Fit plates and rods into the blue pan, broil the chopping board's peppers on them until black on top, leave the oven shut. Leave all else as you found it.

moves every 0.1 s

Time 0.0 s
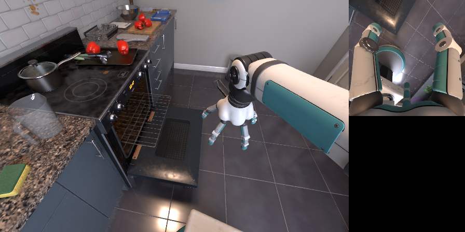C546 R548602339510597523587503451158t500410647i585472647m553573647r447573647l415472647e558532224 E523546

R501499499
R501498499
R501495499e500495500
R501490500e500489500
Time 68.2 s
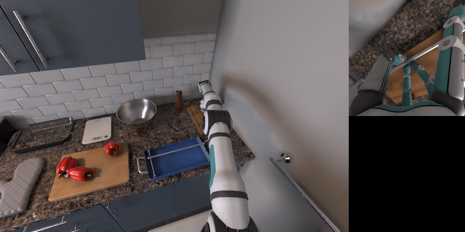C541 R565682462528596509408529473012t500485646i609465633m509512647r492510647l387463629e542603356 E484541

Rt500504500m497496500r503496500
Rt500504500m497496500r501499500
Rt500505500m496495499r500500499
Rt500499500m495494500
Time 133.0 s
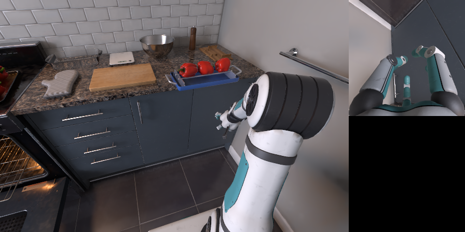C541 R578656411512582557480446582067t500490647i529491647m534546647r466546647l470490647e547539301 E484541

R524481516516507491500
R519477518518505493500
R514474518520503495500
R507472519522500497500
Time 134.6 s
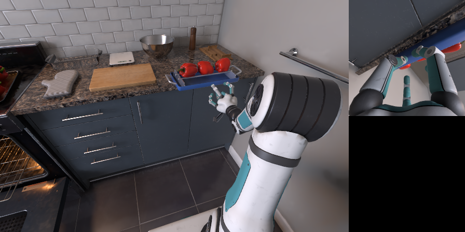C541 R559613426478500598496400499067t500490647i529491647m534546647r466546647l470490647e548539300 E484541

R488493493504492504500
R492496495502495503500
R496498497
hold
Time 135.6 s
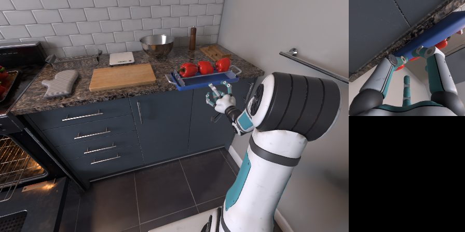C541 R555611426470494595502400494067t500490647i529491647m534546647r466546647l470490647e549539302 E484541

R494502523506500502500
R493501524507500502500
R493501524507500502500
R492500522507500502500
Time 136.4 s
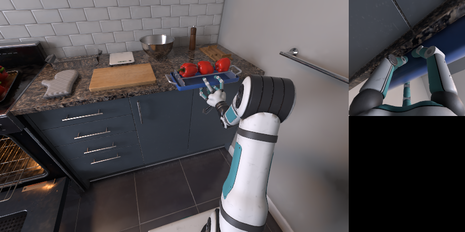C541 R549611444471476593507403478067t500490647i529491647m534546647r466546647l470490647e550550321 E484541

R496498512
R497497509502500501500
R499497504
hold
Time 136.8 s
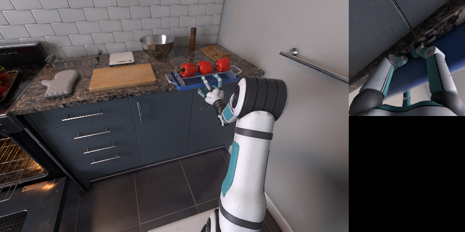C541 R548611449471474592508404475067t500490647i529491647m534546647r466546647l470490647e550552324 E484541

hold
hold
Rm494492500r506492500
Rm496495503r504495503
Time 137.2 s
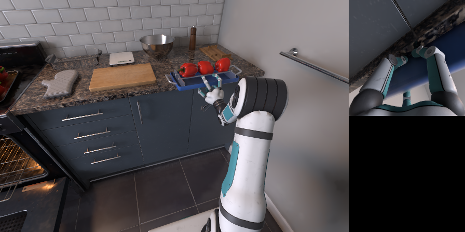C541 R548611449471474592508404475062t500490647i529491647m532543647r468543647l470490647e550552324 E484541

Rm496495503r504495503
Rm496495502r504495502
Rm496495502r504495502
Rm496495502r504495502
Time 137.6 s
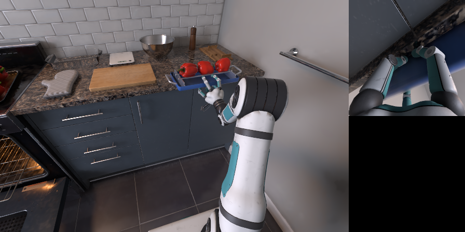C541 R548610449471474592508404475053t500490647i529491647m527538650r473538650l470490647e550552324 E484541

Rm496495502r504495502
Rm496494502r504494502
Rm496494501r504494501
Rm496494501r504494501
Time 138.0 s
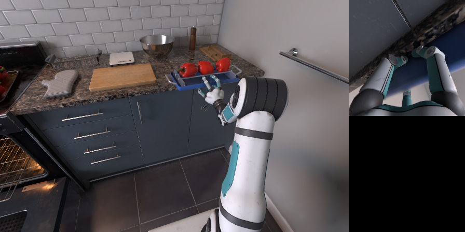C541 R548610449471474592508404475044t500490647i529491647m523533652r476533653l470490647e550552324 E484541

Rm496494501r503494501
Rm497494501r503494501
Ri499500500m496493500r504492500
R499500499500501500500i499501500m496492499l501501499
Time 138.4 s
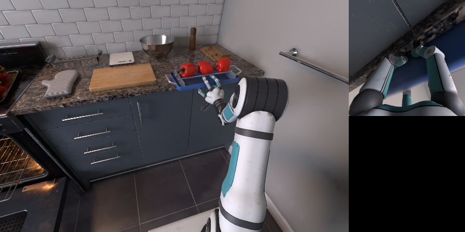C541 R548610449471474592508403475040t500489647i529489647m521530654r478530654l471489647e550552324 E484541

R499498500i499502500l501502499
R499494500501500500500t500501499i499503499m499494499r502495499l501504499
R500491499502500500500
R500486499t500502499i500503500l501503500
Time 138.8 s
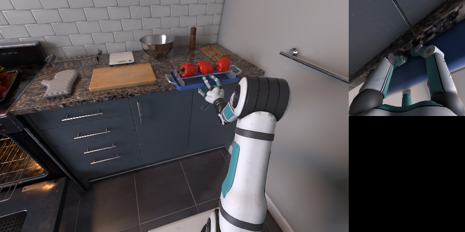C541 R548609448471475592507403476036t500487648i529487647m520525653r480526653l471487647e549551322 E484541

R499482499503500501500t500504499i500506500m498496500r502496500l501507500
R499477499t500508497i500511499m498496500l501511500
R500474498503500500500t500512495i499512499m498495500r502495500l503512499
R503473490t500517491i497513498m498494499l505513498
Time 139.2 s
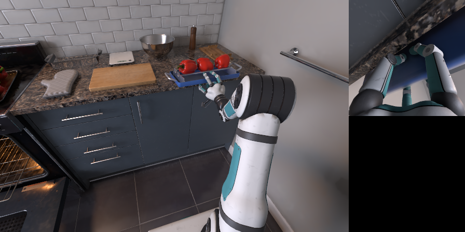C542 R548602447471475593507403476038t500484649i529483647m519526654r480527654l471483648e549548317 E484541

R506477481t500522488i495513497l507514496
R507485476
R508490475
R507492476
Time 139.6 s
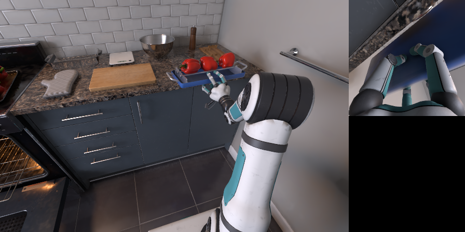C542 R551599437471475593507403476036t500486649i529484647m519525654r481527654l472485647e548543309 E484541

R506494478
R504494483
R503494488
R502494494
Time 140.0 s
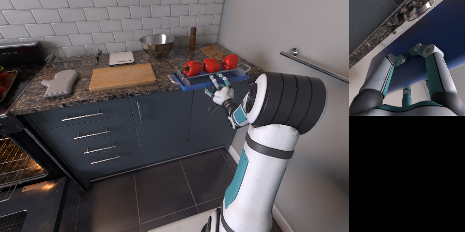C541 R553598430471475593507403476036t500486649i529484647m519525654r481528654l472485647e549541305 E484541

hold
hold
R499494500505500502500
hold
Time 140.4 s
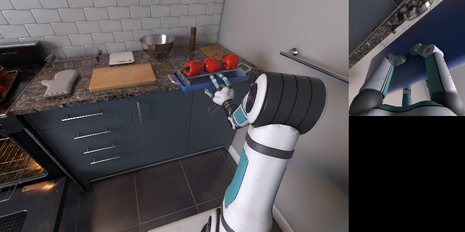C542 R553598430472474592507403475036t500486649i529484647m519525654r481528654l472485647e549541305 E484541

R500495499505500502500 B500502500
R500495499 B498507500
R499495499505500501500 B494515500
B490523501
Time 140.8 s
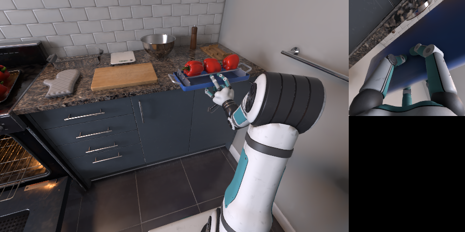C542 R553598430472473592508404474036t500486649i529484647m519525654r481528654l472485647e549541306 E484541

R497493498 B488530501
B486537501
B483543501
B481548501
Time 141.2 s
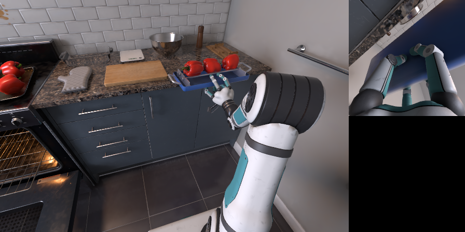C542 R553598430472472592508404474036t500486649i529484647m519525654r481528654l472485647e551541307 E484541

B479552501
B478556501
B477559501
B476560501
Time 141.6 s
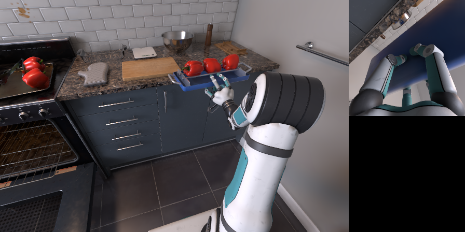C542 R553598430472472592508404473036t500486649i529484647m519525654r481528654l472485647e552541308 E484541

B476560501
B477560501
B477559501
B478556501
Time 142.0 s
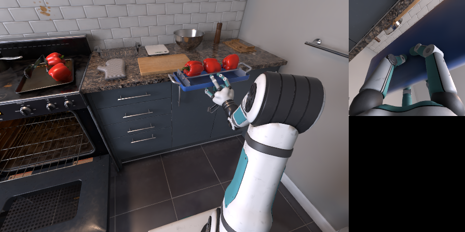C542 R553598430472472592508404473036t500486649i529484647m519525654r481528654l472485647e552541308 E484541

B479552501
B481547501
B483542501
B486536501
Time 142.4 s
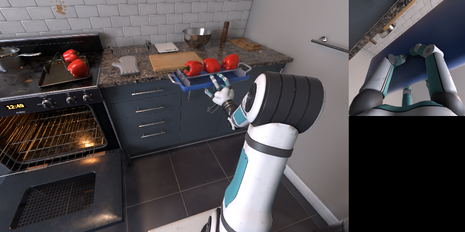C541 R553598430472472592508404473036t500486649i529484647m519525654r481528654l472485647e551541307 E484541

B489529501
B492522501
B494514500
B497507500
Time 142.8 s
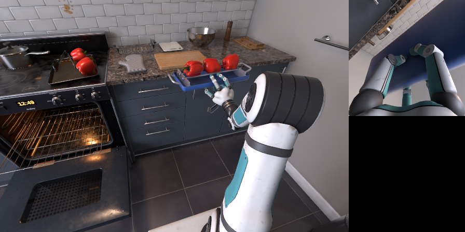C541 R553598430472472592508404473036t500486649i529484647m519525654r481528654l473485647e550541306 E484541

B500503500
B501505500
B500511500
B500518500
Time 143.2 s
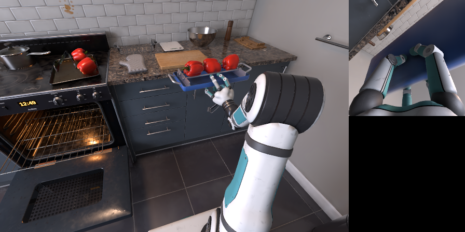C542 R553598430472472592508404474036t500486649i529484647m519525654r481528654l473485647e549541306 E484541

B500523500
B500527500
B500532501
B500537501
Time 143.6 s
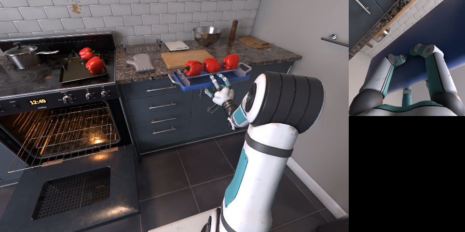C542 R553598430472472592508404473036t500486649i529484647m519525654r481528654l473485647e550541306 E484541

B500541500
B500545500
B500549501
B500553501
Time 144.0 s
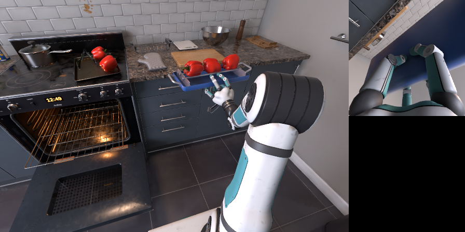C542 R553598430472472592508404473036t500486649i529484647m519525654r481528654l473485647e551541306 E484541

B500557500
B500560500
B500563501
B500566501
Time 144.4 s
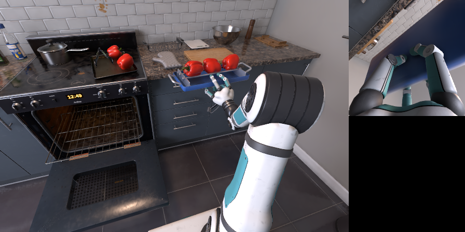C542 R553598430472472592508404473036t500486649i529484647m519525654r481528654l473485647e552541307 E484541

B500568501
B500570501
B500572501
B500573500
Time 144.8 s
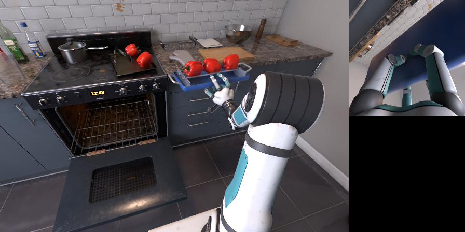C542 R553598430472472592508404473036t500486649i529484647m519525654r481528654l473485647e553541307 E484541

B499574500
B499575501
B500575501
B500575501
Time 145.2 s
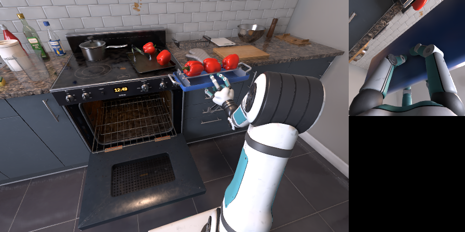C541 R553598430472472592508404473036t500486649i529484647m519525654r481528654l473485647e553541307 E484541

B500574501
B500573501
B500572501
B500571500
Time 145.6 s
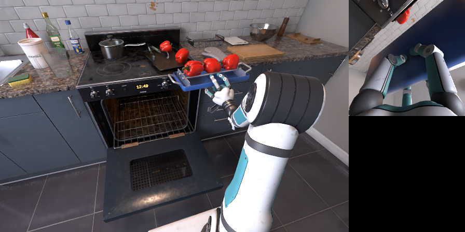C542 R553598430472472592508404473036t500486649i529484647m519525654r481528654l473485647e553541307 E484541

B500569500
B500566501
B500563501
B500560501
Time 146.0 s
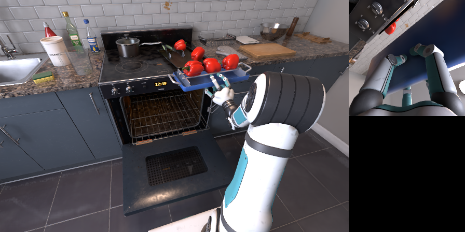C542 R553598430472472592508404473036t500486649i529484647m519525654r481528654l473485647e552541307 E484541

B500558500
B500554501
B500550501
B500546501
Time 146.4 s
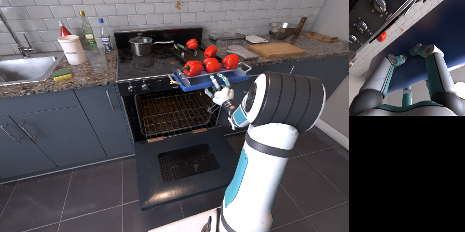C542 R553598430472472592508404473036t500486649i528484647m519525654r481528654l473485647e552541306 E484541

B500542500
B500537500
B500533500
B500528500
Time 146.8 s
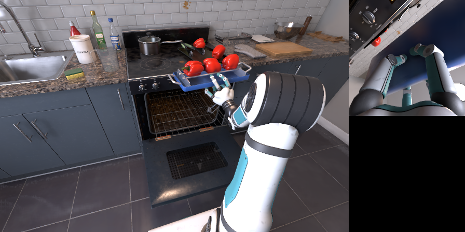C542 R553598430472472592508404473036t500486649i528484647m519525654r481528654l473485647e551541306 E484541

B500523500
B500517500
B500512500
B500507500
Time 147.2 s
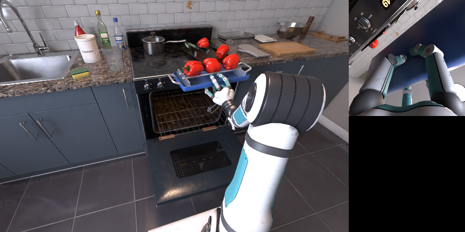C541 R553598430472472592508404473036t500486649i528484647m519525654r481528654l473485647e550541306 E484541

hold
hold
R500496500
R500497499
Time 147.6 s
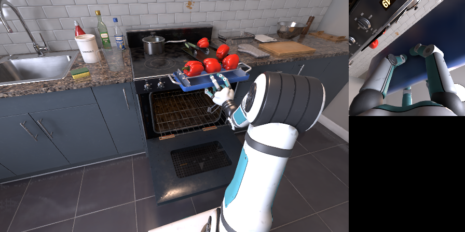C542 R553598430472472592508404473036t500486649i528484647m519525654r481528654l473485647e549541306 E484541

R499499499e499503499
R499502499e500508500
R499506500e499511499
R500509500e500514500
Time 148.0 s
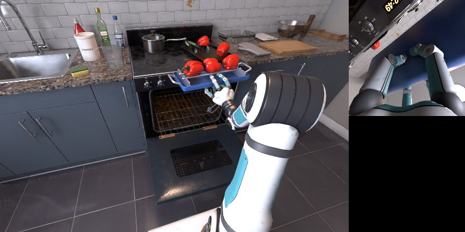C541 R553598430472473592508404474036t500486649i528484647m519525654r481528654l473485647e549540305 E484541

R500513500e500518500
R500516500e500521501
R499520500e500523502
R499523500e501524504
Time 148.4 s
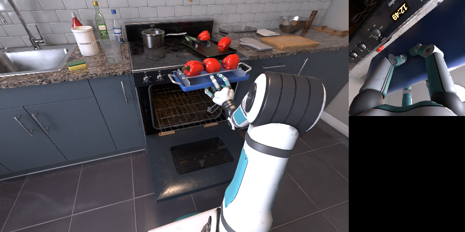C542 R553598430472473592508404474036t500486649i528485647m519525654r481528654l473485647e549540306 E484541

R500524500e501524505
R500521500e501523503
R500517499e500522500
R499517499e500522500
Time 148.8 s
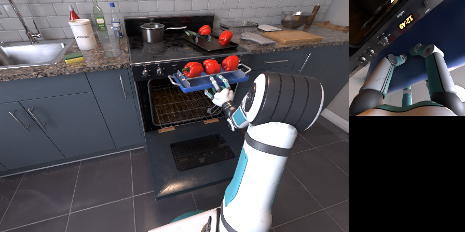C542 R553600430472473592508404474036t500486649i528484647m519525654r481528654l473485647e549540307 E484541

R499517500e500522501
R500517500e500522501
R500517500e500522500
R500517500e500522501
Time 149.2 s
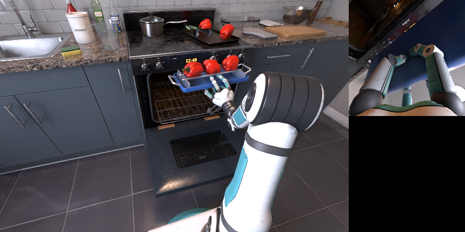C542 R553600430472473592508404474036t500486649i528484647m519525654r481528654l473485647e549540307 E484541

R499518500e500522501
R499518500e500522501
R500517500e500522500
R500516500e500522500
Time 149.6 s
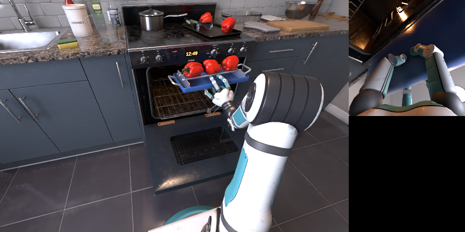C542 R553600430472473592508404474036t500486649i528484647m519525654r481528654l473485647e549540307 E484541

R500516500e500522500
R499518500e500522501
R499518500e500522501
R500517500e500522500
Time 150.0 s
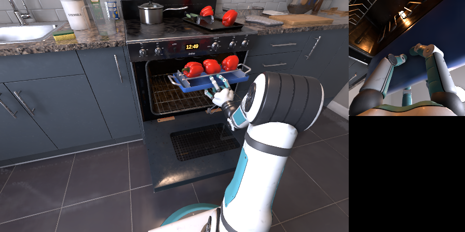C542 R553600430472473592508404474036t500486649i528484647m519525654r481528654l473485647e549540307 E484541

R500518500e500522501
R500518500e500522501
R499518500e500522501
R499517500e500522500
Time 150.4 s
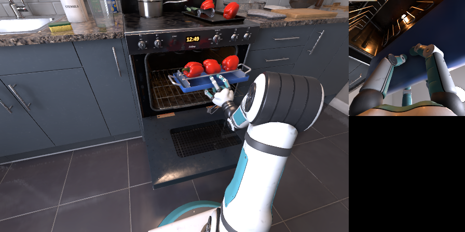C542 R553600430472473592508404474036t500486649i528485647m519525654r481528654l473485647e549540307 E484541

R500518500e500522501
R500517500e500522500
R500517500e500522500
R499518500e500522501
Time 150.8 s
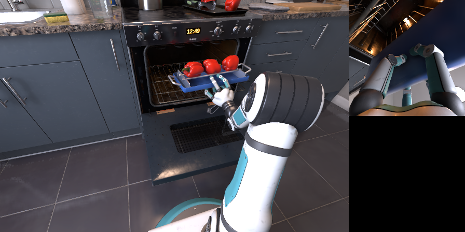C542 R553600430472473592508404474036t500486649i528485647m519525654r481528654l473485647e549540307 E484541

R499517501e500522501
R500514501e499521498
R500510500e499519496
R500507500e500514500
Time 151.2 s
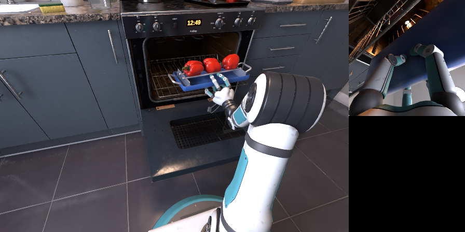C542 R553598430472473592508404474036t500486649i528485647m519525654r481528654l473485647e549540306 E484541

R499503500e500508503
R500499500e501503504
hold
hold
hold
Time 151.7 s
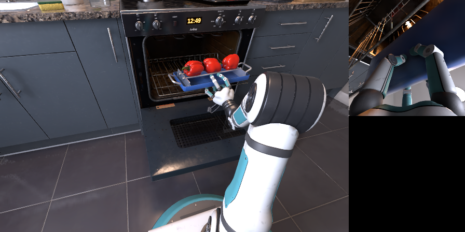C542 R553598430472473592508404474036t500486649i528485647m519525654r481528654l473485647e549541306 E484541

R496499502503501501500
R493503503502502501500
R491507503502503501500
R490508503502503501500
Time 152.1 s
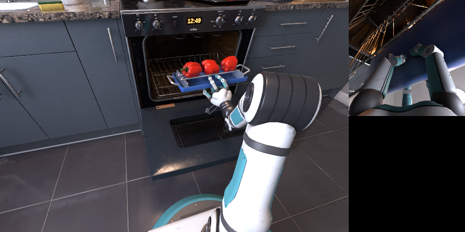C542 R551601431474474593507403475036t500487649i528485647m519525654r481528654l473485647e548542307 E484541

R490508504502503501500
R493509503502502500500
R496508501
R499507500503500501500
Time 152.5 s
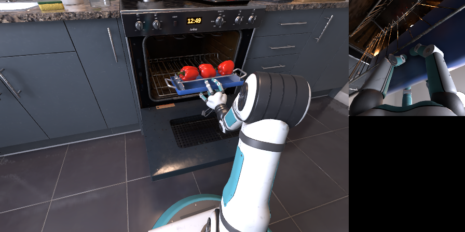C542 R548607432477476594505403477036t500486649i528484647m519525654r481528654l473485647e547543310 E484541

R500504500
R500503500
R499502500
R499503500t500506496i501509500l496509500
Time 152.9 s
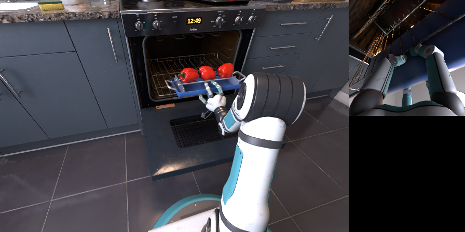C541 R548610432477476594506403476036t500488648i528486646m518526654r481527654l473486647e548545313 E484541

R499503501t500507495i501511500m500493499r502494499l495510500
R500503501t500509493i501511500
R500500501t500512492r501496499l495510500
Rt500514491i500511499
